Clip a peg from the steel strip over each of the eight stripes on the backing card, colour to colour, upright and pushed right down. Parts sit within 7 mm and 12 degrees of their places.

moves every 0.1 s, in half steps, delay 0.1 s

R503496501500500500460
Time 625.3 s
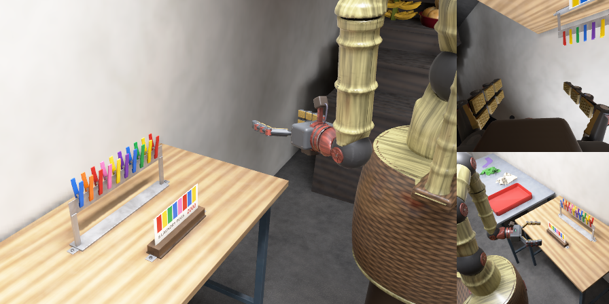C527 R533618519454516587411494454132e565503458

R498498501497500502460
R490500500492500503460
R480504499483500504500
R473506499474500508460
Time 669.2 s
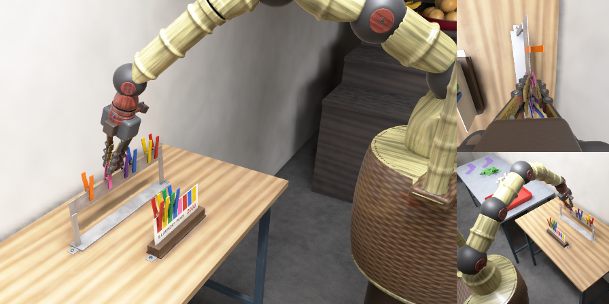C527 R420656524471594517419466547014e526528501

R520434491
R530436484
R545456477
R567480474499500498500
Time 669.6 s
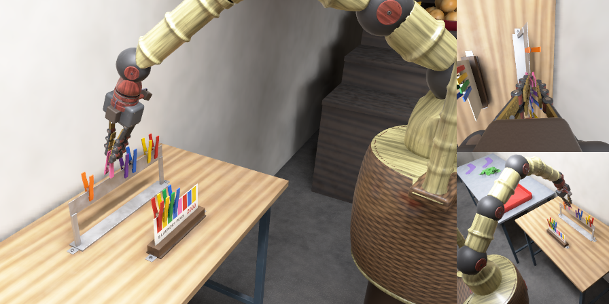C527 R423645522470594517419465547014e531518499

R588492477498500497500
R605500487
R610504502498500497500
R612510509
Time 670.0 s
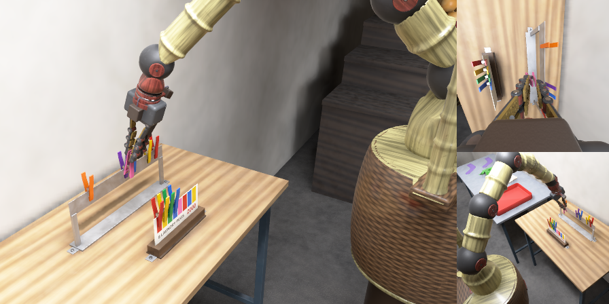C527 R440643518471594517418466547014e540506497

R607516505499500496500
R598526494499500496500
R585538479
R567538471
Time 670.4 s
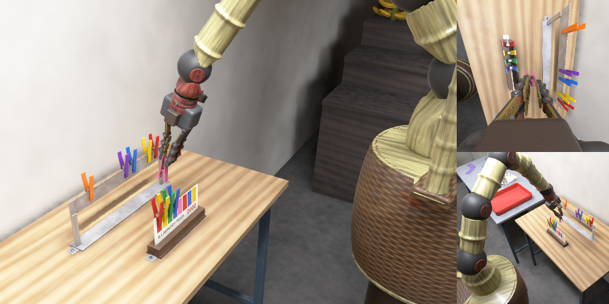C527 R463647518472595516418468547014e548498498

R548528475499500498500
R529514485
R515506494499500498500
hold
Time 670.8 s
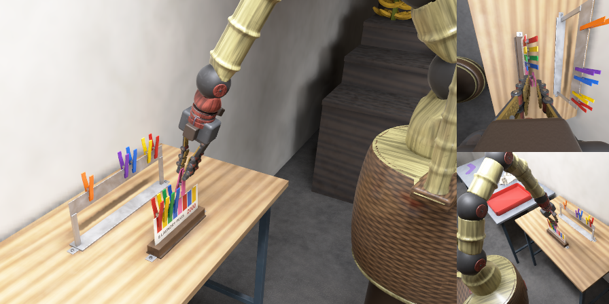C527 R473653513473595515418469547014e549499496

hold
hold
hold
R503510501
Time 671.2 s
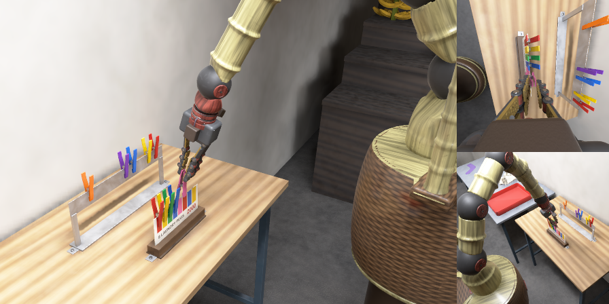C527 R473654513474595515417470547014e549499496

R499526503
R496542505
R493546504
R497538502
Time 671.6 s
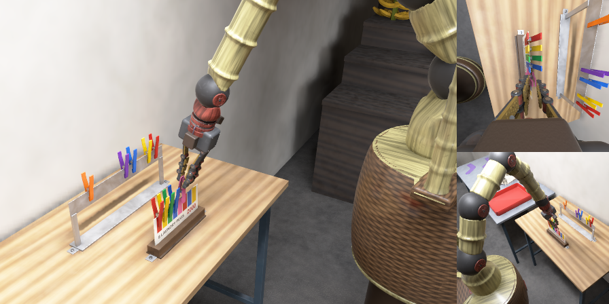C527 R472661514474595515417470547014e546503497

R501522502
R503506501
hold
hold
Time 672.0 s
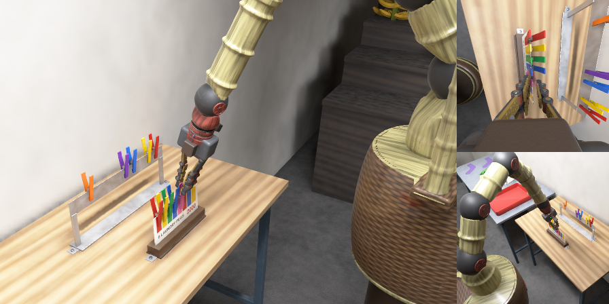C527 R471665514473595515417469547014e544508497

hold
R503498501500500500500
hold
hold
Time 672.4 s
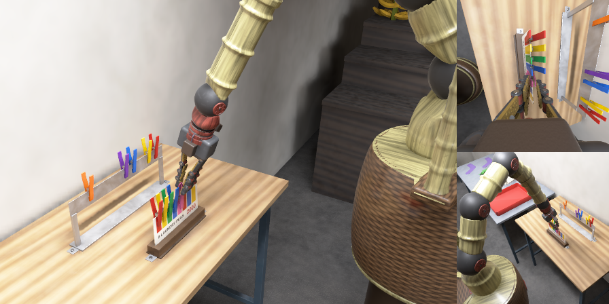C527 R471665514473595515417469547014e544508497

hold
R504496499
hold
hold
hold
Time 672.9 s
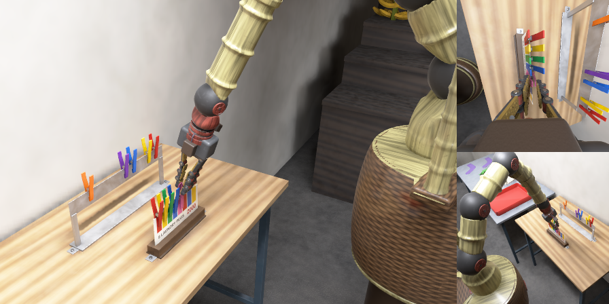C527 R471665514473595515417469547014e544508497

R504496499500500500540
R504496499500500500540
R503498501500500500540
R504498499500500500540
R503496501501500502540
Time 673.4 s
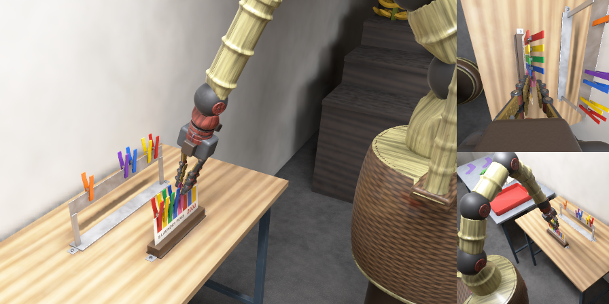C527 R471665514474595515417470547021e544508497

R501496502501500502533
hold
hold
hold
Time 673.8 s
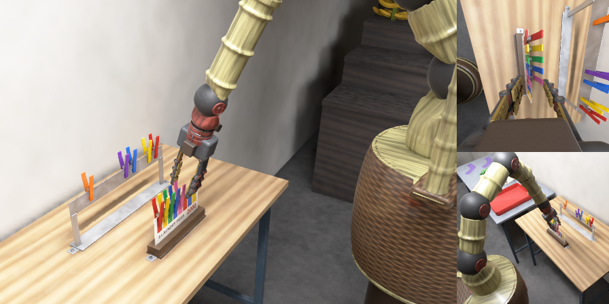C527 R471665514473595515417469547051e544508497

hold
R504494499
R504484499
R506470501
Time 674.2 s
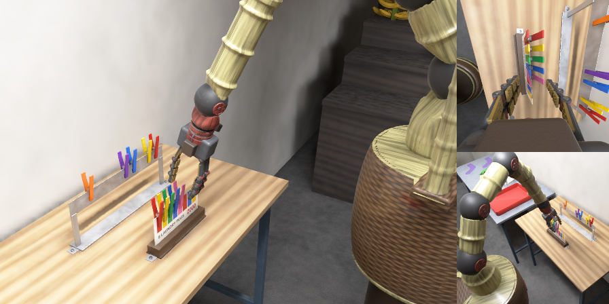C527 R471665514473595515417469547063e544508497

R503450505
R501438512
R490444531
R482462551
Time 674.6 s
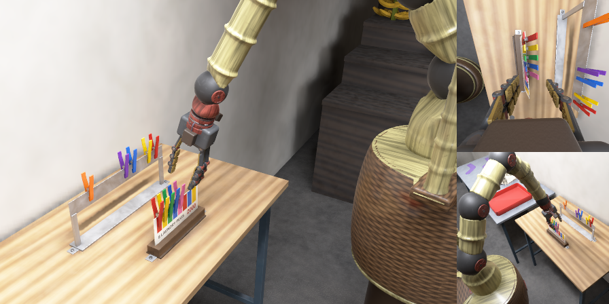C527 R471656515473595515417469547063e547501497

R470478573
R463486588501500502500
R461488596
R461484596502500503500
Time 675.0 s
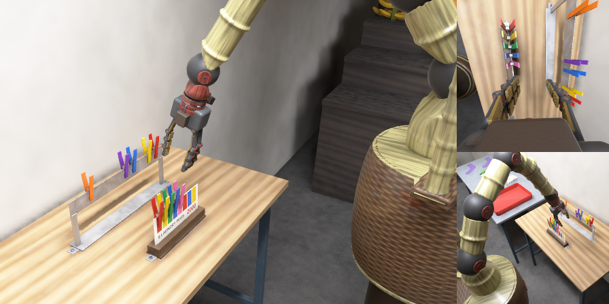C527 R465651530473595515417469547063e547501505

R464484592
R464484592502500503500
R462486593
R462488593502502503500
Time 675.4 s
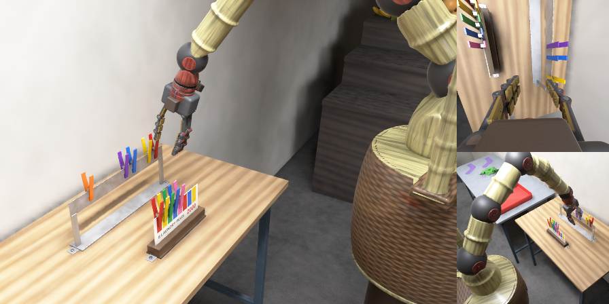C527 R456648550472595516418468547063e545505515

R467492583
R474498568502500503500
R483516546
R491532526
